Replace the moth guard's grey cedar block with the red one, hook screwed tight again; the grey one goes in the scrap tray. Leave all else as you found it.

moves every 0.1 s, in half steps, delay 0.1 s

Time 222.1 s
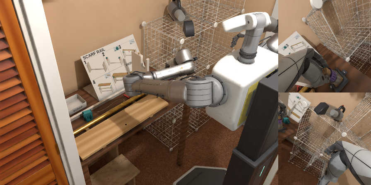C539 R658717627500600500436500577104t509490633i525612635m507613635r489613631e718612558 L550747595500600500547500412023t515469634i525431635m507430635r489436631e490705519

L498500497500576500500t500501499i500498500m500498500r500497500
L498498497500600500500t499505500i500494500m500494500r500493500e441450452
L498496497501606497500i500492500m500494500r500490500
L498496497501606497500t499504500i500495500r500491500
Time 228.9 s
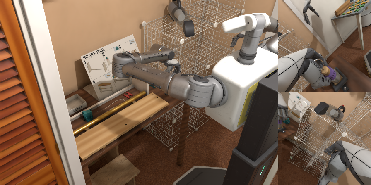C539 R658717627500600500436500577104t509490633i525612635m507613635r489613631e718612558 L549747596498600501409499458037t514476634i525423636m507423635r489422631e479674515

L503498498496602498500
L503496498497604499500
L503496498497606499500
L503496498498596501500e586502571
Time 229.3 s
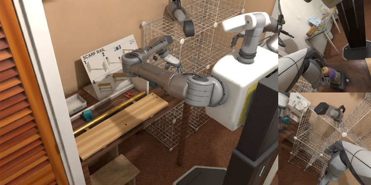C539 R658717627500600500436500577104t509490633i525612635m507613635r489613631e718612558 L549747596500600501404500529037t514476634i525423636m507423635r489422631e489680526

L502498496498560501500
hold
L498498497498504501500
hold
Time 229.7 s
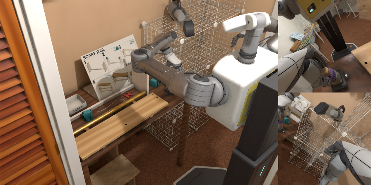C539 R658717627500600500436500577104t509490633i525612635m507613635r489613631e718612558 L549747596500600501421500561037t514476634i525423636m507423635r489422631e500681535

L501498497
Lt500497500i500503500m500501500r500502500
Lt501495500i500505500m500504500r500505500
Lt501495500i500506500r500505500
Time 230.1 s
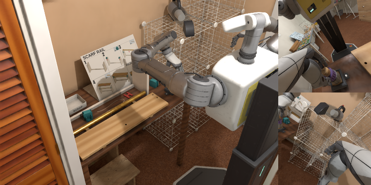C539 R658717627500600500436500577104t509490633i525612635m507613635r489613631e718612558 L549747596500600500421500561034t514474634i525424636m507424635r489423631e500681536

Lt501495500i500506500m500504500r500505500
Lt501496500i500505500m500504500r500505500
Lt501496500m500504500r500504500
Lt500500499m500499500r500504500
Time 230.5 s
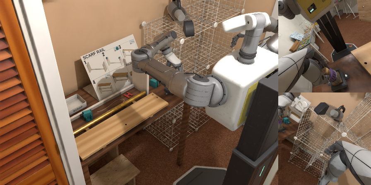C539 R658717627500600500436500577104t509490633i525612635m507613635r489613631e718612558 L549747596500600500421500561023t515469634i525431636m507429635r489430632e500681536

Lt501491497i499506498m500501499r500504500
L501498497500490500500t501484495i498510497m500503499
L500498496501452502500t501486496i498508497
L498498497501414502500t501487497i499509498m500504499r499501500e432496446
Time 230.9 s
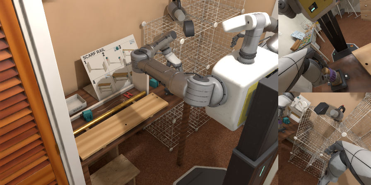C539 R658717627500600500436500577104t509490633i525612635m507613635r489613631e718612558 L549747596500600500417500556020t516466633i525432635m507429635r489434631e500681535

L497498495502396499500t501487496i499509497
L497498495503394498500t501485496i499510497m499505498r500501500e427482430
L498498497503400498500t501484495
L499498498503406498500t501484495i498510497m500506498r500501500e456440457
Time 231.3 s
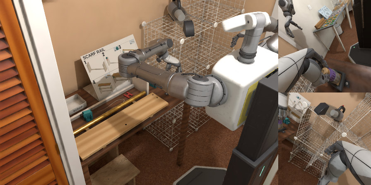C539 R658717627500600500436500577104t509490633i525612635m507613635r489613631e718612558 L549747596498600500401498486019t516466633i525433635m506429635r489435631e485678522

Re497506499 L501500497503412498500t500485496
Re499500506 L501498494502420499500t500486496m500505499e474496467
L503500493501422497500t500487496i499509497e476566463
L501504494503412498500t500487497i499508498
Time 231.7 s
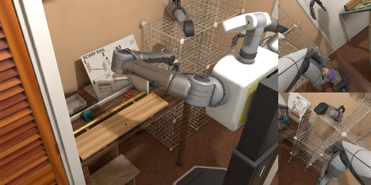C539 R658717627500600500436500577104t509490633i525612635m507613635r489613631e718612558 L549747595499600498427498432019t516466634i525433635m507430635r488436631e478669515

L500500496504400500500t500489497m500504499
L502500496503392501500t500490497i499507498
L502500499503390501500t499491497i499507498
L502500499504390502500t499492498e557562549
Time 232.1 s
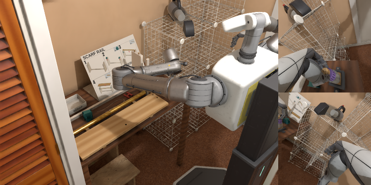C539 R658717627500600500436500577104t509490633i525612635m507613635r489613631e718612558 L549747595501600499491499400019t516466634i525433635m507429635r488436631e478689511

L502500499502396503500t499492498i499505499m500503499
L501498497501432502500t499492498
L501498497499472503500t499491498
Lt499492498
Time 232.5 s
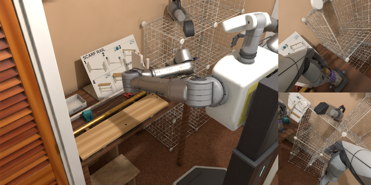C539 R658718627500600500436500577104t509490633i525612635m507613635r489613631e718612558 L550747595501600500548500413020t516467634i525433636m507430635r488436631e489700519

Lt499492498
Lt499494499i499503499m500502499
Lt500498500i500501500m500501500
L499500498500504500500t500500499i500499500m500499500
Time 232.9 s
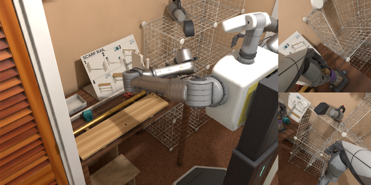C539 R658717627500600500436500577104t509490633i525612635m507613635r489613631e718612558 L550747595500600500549500413020t516467634i525433636m507430635r488436631e490700520

L498500497500506500500t500500499r500499500
L498498497500512500500t500501500i500499500m500499500r500498500
L498498497500544500500i500499500m500499500r500498500e469476477
L501498497500582500500t500503500i500497500m500497500r500497500
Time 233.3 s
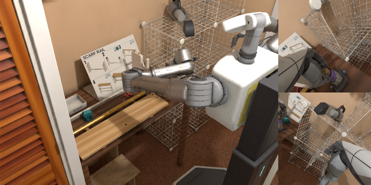C539 R658717627500600500436500577104t509490633i525612635m507613635r489613631e718612558 L550747595500600499541500409023t515469634i525431636m507428635r488435631e489700519

L498498497502602499500t499506500i500492500m500494500r500492500e443446451
L497498495501606497500t499507500i500491499m500494500r500490500
L498496497501606497500t499504500i500495500m500497500r500491500
L501496497500606496500
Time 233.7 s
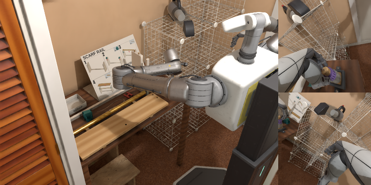C539 R658717627500600500436500577104t509490633i525612635m507613635r489613631e718612558 L549747595498600499471499404037t514475634i525423635m507422635r488425631e478689511

L500494500500596496500m500501500e508372531
L497492502501582497500
L497494502502576499500e520484528
L499496498499582498500e521560525
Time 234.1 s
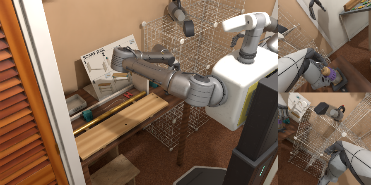C539 R658717627500600500436500577104t509490633i525612635m507613635r489613631e718612558 L549747595498600500422499437037t514476634i525422636m507423635r488422632e479667515

L500498496498592497500
L502496496498602497500
L503494498497606499500
L506496498498606501500e585514578
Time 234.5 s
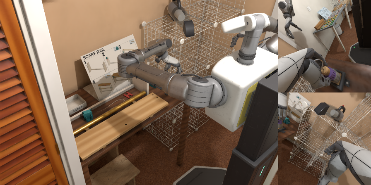C539 R657717627500600500436500577104t509490633i525612635m507613635r489613631e718612557 L548747596500600501400500507037t514476634i525422636m507423635r488422632e485678522

L506496498498602501500
L502496496498568501500
L501498494497528502500
hold
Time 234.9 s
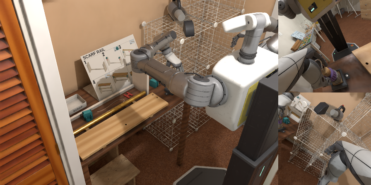C539 R658718628500600500436500577104t509490633i525612635m507613635r489613631e718612558 L549747596500600501420500561037t514476634i525422636m507423635r488422632e499680535

hold
L501498497500500500500t500499500i500503500m500501500r500502500
Lt501496500i500506500m500505500r500505500
Li500506500r500505500
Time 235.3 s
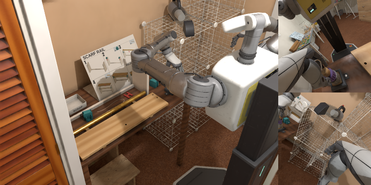C539 R658717627500600500436500577104t509490633i525612635m507613635r489613631e718612558 L549747596500600500421500561035t514475634i525424636m507424635r488423631e500680536

Lt501496500i500506500m500505500r500506500
Lt501497500i500505500m500505500r500505500
Lt501497500
Lt501497500
